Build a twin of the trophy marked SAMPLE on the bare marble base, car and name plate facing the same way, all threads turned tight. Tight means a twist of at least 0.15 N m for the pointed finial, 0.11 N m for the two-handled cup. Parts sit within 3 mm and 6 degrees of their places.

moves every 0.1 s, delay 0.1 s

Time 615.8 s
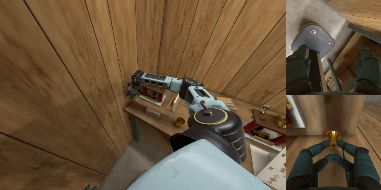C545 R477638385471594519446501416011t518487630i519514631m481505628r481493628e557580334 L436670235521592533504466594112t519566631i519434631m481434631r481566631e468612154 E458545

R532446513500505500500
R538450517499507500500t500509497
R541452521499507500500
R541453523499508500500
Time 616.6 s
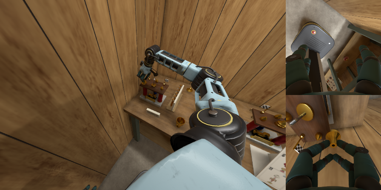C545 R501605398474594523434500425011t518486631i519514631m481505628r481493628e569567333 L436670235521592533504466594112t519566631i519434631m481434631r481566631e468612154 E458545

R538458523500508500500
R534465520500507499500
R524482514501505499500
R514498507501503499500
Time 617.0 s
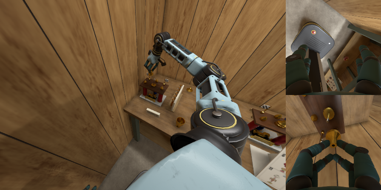C545 R513592406476594524428499431011t518486631i519514631m481505628r481493628e569563333 L436670235521592533504466594112t519566631i519434631m481434631r481566631e468612154 E458545

R506505502
hold
hold
hold
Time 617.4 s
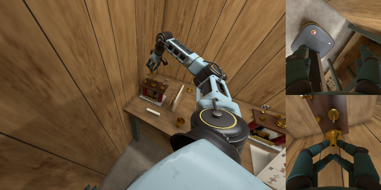C545 R516593407477594526427500432011t518486631i519514631m481505628r481493628e570563333 L436670235521592533504466594112t519566631i519434631m481434631r481566631e468612154 E458545

hold
hold
hold
R499499498
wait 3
R502501496
R504504494
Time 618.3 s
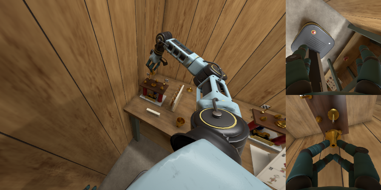C545 R515593407477594526427500432011t518486631i519514631m481505628r481493628e570563333 L436670235521592533504466594112t519566631i519434631m481434631r481566631e468612154 E458545

R508509490
R510514488
R508514489
R505512493
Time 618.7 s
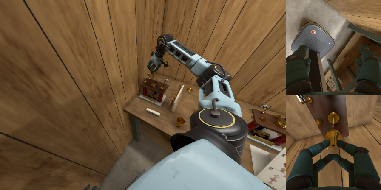C545 R517596405477594526427501432011t518486631i519514631m481505628r481493628e574563331 L436670235521592533504466594112t519566631i519434631m481434631r481566631e468612154 E458545

R502507496
hold
hold
hold
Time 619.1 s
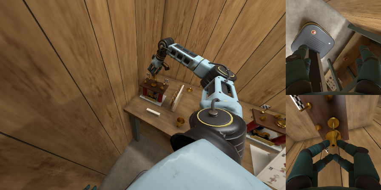C545 R519599404477594526427501432011t518486631i519514631m481505628r481493628e576562329 L436670235521592533504466594112t519566631i519434631m481434631r481566631e468612154 E458545

hold
R500500498
R500501498
R500503498
R500504499
R500504499
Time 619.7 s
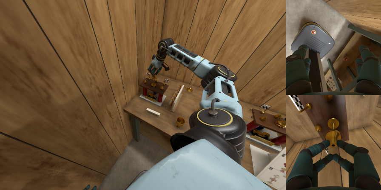C545 R519600404477594526427500432011t518486631i519514631m481505628r481493628e577562329 L436670235521592533504466594112t519566631i519434631m481434631r481566631e468612154 E458545

R500503499
R500502498
hold
hold
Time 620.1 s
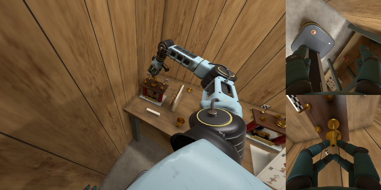C545 R519601404477594526427500432011t518486631i519514631m481505628r481493628e577563329 L436670235521592533504466594112t519566631i519434631m481434631r481566631e468612154 E458545

hold
R499503499
R499508499
R499515498
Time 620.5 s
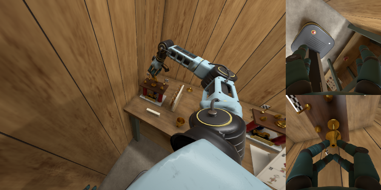C545 R519602404477594526427500432011t518486631i519514631m481505628r481493628e577563329 L436670235521592533504466594112t519566631i519434631m481434631r481566631e468612154 E458545

R500520498
R500523498
R499524499
R499521499
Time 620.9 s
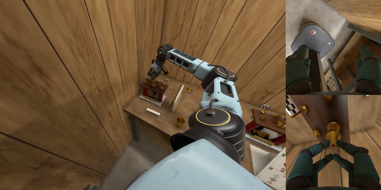C545 R519608404477594525427500432011t519486631i519514631m481505628r481493628e577564329 L436670235520592533504466594112t519566631i519434631m481434631r481566631e468612154 E458545

R499516499
R499509499
R499504499
hold
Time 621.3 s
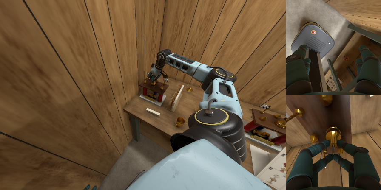C545 R518614404477594525427500432011t519486631i519514631m481505628r481493628e577565329 L436670235520592533504466594112t519566631i519434631m481434631r481566631e468612154 E458545

Rt500511495i500484493
hold
hold
R499500499
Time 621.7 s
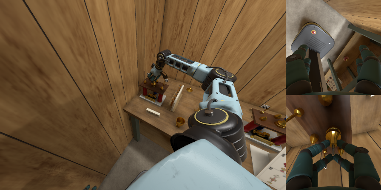C545 R518615404477594526427500432011t519486630i519514631m481505628r481493628e577565329 L436670235520592533504466594112t519566631i519434631m481434631r481566631e468612154 E458545

R499503499
R499505499
R499506499
R499505499
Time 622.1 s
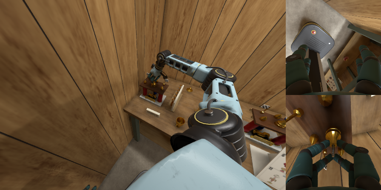C545 R518616404477594526427500432011t519486630i519514631m481505628r481493628e577565329 L436670235520592533504466594112t519566631i519434631m481434631r481566631e468612154 E458545

R500499499
hold
hold
R499499499
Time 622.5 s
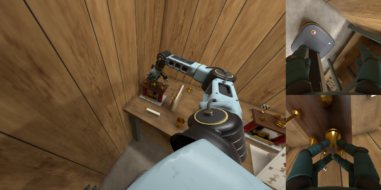C545 R519616404477594525427500432011t519486630i519513631m481505628r481493628e578565329 L436670235521592533504466594112t519566631i519434631m481434631r481566631e468612154 E458545

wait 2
Rt500509497i500487495m500493497r500507497
Rt500503499i500495498m500498499r500503499
Rt500499500i500501500m500501500r500499500
Rt500497500i500503500m500503500r500497500
Rt500496500i500505500m500505500r500495500
Rt500485500i500515500m500519502r500483502
R500499499m500519502r500482502
